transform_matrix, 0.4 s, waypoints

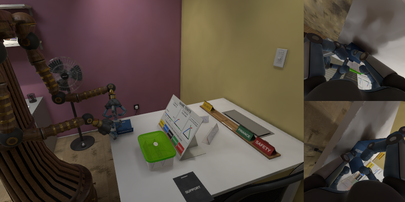R 579 1 15, 66 27 -70, 74 -6 67, 14, tips 0 1 178, 34 0 132, 0 34 132, -34 0 132. L 578 102 68, 0 -61 -79, 11 79 -61, 13, tips 0 -2 178, 35 0 132, 0 -35 132, -34 0 132. Base. Camera 598 -1208 814, 20 88 -42, 97 -24 -5
right matrix: -0.140 0.741 0.656 0.579 0.960 -0.059 0.272 0.001 0.241 0.668 -0.704 0.015; gripper: 0.014; thumb: 0.000 0.001 0.178; index: 0.034 0.000 0.132; middle: 0.000 0.034 0.132; ring: -0.034 0.000 0.132
left matrix: -0.994 0.105 0.004 0.578 0.081 0.786 -0.613 0.102 -0.068 -0.609 -0.790 0.068; gripper: 0.013; thumb: 0.000 -0.002 0.178; index: 0.035 0.000 0.132; middle: 0.000 -0.035 0.132; ring: -0.034 0.000 0.132
base: 0.000 0.000 0.000

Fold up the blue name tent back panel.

right matrix: -0.140 0.747 0.650 0.577 0.961 -0.057 0.272 0.002 0.240 0.663 -0.709 0.013; gripper: 0.028; thumb: 0.000 -0.013 0.185; index: 0.035 0.000 0.132
left matrix: -0.965 0.260 -0.032 0.579 0.220 0.738 -0.638 0.133 -0.142 -0.623 -0.769 0.036; gripper: 0.014; thumb: 0.000 -0.001 0.178; index: 0.034 0.000 0.133; ring: -0.034 0.000 0.133
